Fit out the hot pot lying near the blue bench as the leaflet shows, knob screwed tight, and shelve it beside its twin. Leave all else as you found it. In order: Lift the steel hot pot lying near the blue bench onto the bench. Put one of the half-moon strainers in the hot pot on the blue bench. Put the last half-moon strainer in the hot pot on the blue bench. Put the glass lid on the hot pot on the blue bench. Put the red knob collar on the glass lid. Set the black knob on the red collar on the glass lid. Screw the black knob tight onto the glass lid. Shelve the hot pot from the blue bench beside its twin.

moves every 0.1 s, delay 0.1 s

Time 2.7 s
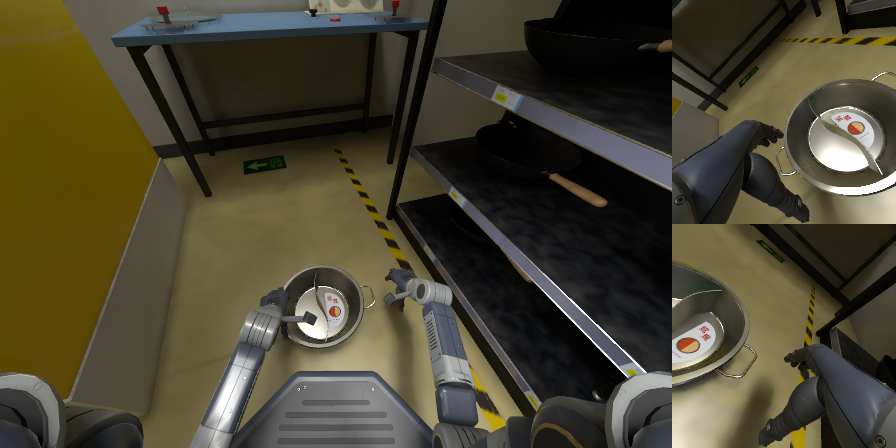C547 R550693344498600501478499598096t515488623i521606624m504606625r487607622l472604602e553637242 L461680319500600500512500401096t515512623i521394624m504394625r487393622l472396602e444634217 E500547

hold
hold
R502494497501501500500t500501501i500499501m500498500r500498500l500499501 L502501502501503501500t500499500i500501500m500502500r500502500l500501501
R504486493502503500500t500510501i500490501m500490500r500490500l500493504 L505504505501508502500t500490501i500510501m500510500r500510500l500507504
R507476488504505500500t500512501i500487501m500488500r500488500l500492504 L510507509502514503500t500488501i500513501m500512500r500512500l500508504
R510467483506507500500t500514501i500487500m500488500r500489500l501492504 L514510513503520505500t500486501i500513501m500512500r500512500l501508504
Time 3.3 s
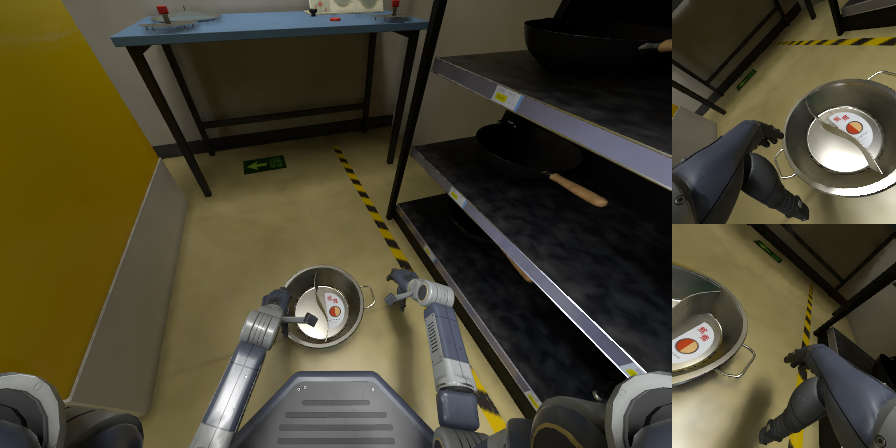C547 R551689342498600503481497598090t515494624i521598625m504600625r488600622l472600605e552637237 L462682321498600501503502400090t515506624i521402625m504400625r487400622l472400605e444634219 E500547

R513459479508509499500t500513500i500488500m500488500r500488500l501492503 L516513515504524506500t500487500i500512500m500512500r500512500l501508503
R514454476508510499500t500512500i500488500m500488500r500488500l500492503 L517514517505527506500t500488500i500511500m500512500r500512500l500508503
R515452475508510500500t500512500i500488500m500488500r500488500l500490502 L518515517505528506500t500488500i500510500m500512500r500512500l500510502
R515452475509510500500t500511500i500488500m500488500r500488500l500486501 L518515517505528507500t500489500i500511500m500512500r500512500l500514501
R515452475509510500500t500510500i500489500m500488500r500488500l500489500 L518515518505528507500t500490500i500512500m500512500r500512500l500511500
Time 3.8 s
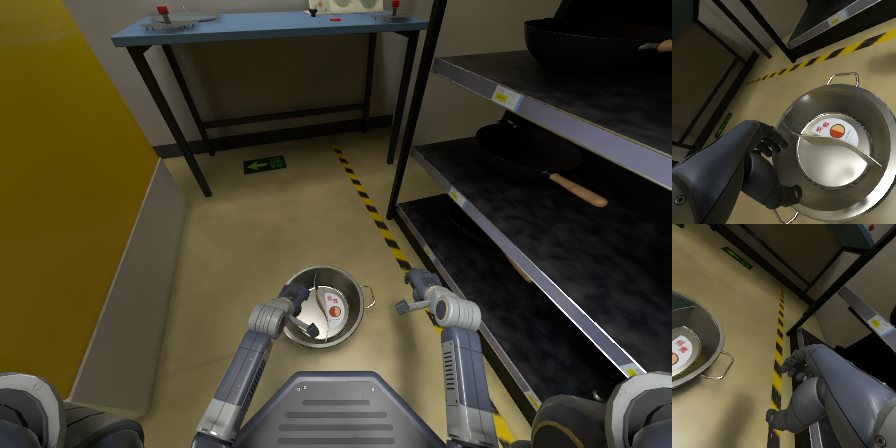C547 R559665330501598519499481598050t515514625i521578625m504580625r488581622l472585610e547634219 L471690330490599512455506411051t515486625i521420626m504420625r488420622l472415610e444636228 E500547

R514453476508510500500t500508500i500495500m500495500r500495500l500491499 L518515517504529507500t500492500i500506500m500505500r500505500l500509499
R513457478507509500500t500502500i500497500m500495500r500495500l500497500 L517515517504529507500t500498500i500504500m500505500r500504500l500503500
R511463481506508500500t500503500l500496500 L517514517505528507500t500497500l500504500
R508474487505506499500t500504499i500496499r500498500l500498500 L516513516505525506500t500496499i500504499r500502500l500502500
R505484492503503499500t500502500i500499500 L514511513504522505500t500498500i500501500
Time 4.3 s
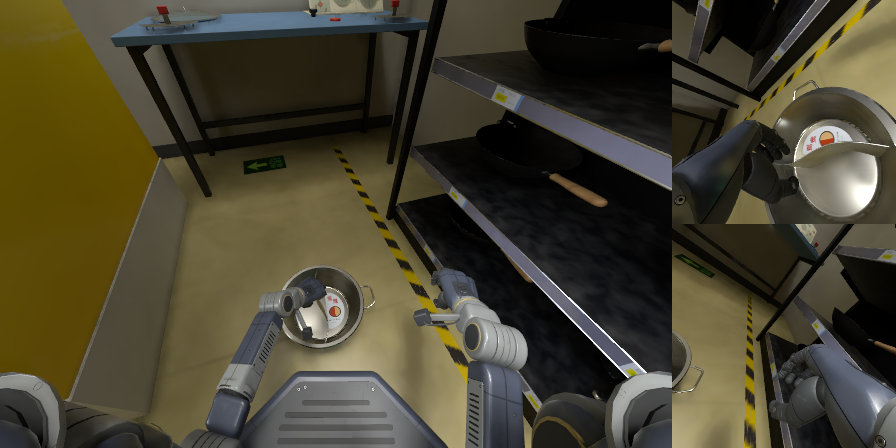C547 R566642319505595532516467593032t515523624i521570625m504570625r488570622l472573609e542629208 L481698341487596526415503447032t515477625i521430626m504430625r488429622l472427609e448637244 E500547

R502493496501501500500 L510508509503517504500
L505505506502511502500i500499500
Ri500501500 L502502503501505501500
hold
hold
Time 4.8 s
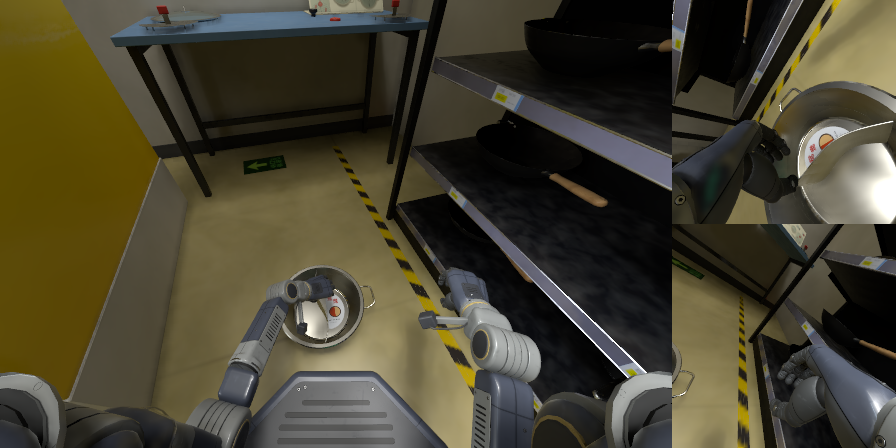C547 R567639318506594534517466592030t515524625i521569625m504569625r488570622l472572609e542629207 L485702345489594533405500467030t515476625i521431625m504431625r488430622l472428609e448637250 E500547

R500499500
hold
L500500500
L500504500500503500500
L499509500500507500500
L499515500500511500500
L499520499500513500500
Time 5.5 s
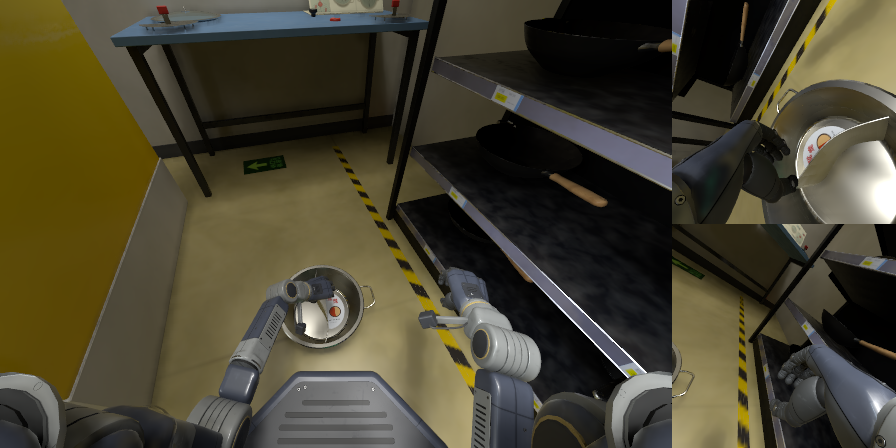C547 R567639318506594534517466592030t515524625i521570625m504569625r488570622l472572609e542629207 L485705345491594533403500474030t515476625i521431625m504431625r488430622l472428609e448636253 E500547

L499522500500510500500
L499523500500506500500
L499523499500503500500
L499523499
L500518500
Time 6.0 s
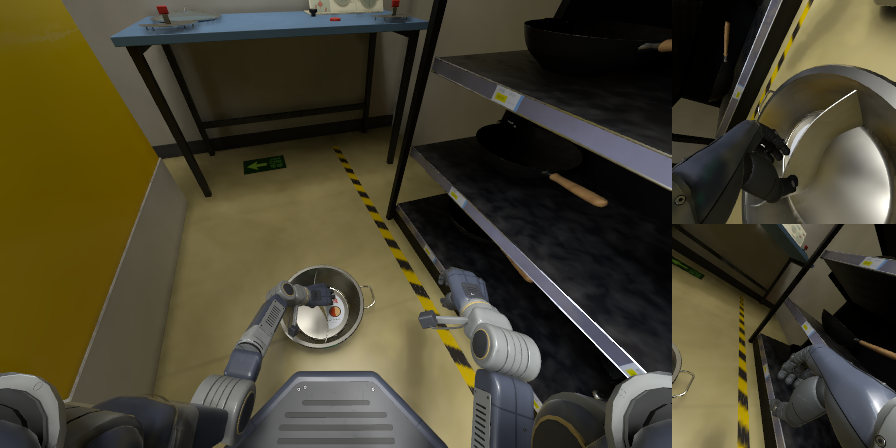C547 R567639318506594534517466592030t515524625i521570625m504569625r488570622l472572609e542629207 L484718345496594534401500488030t515476625i521431625m504431625r488430622l472428609e449634261 E500547

L500511500
L500505500
hold
hold
Lt500495500i500504500m500504500r500504500l500504500
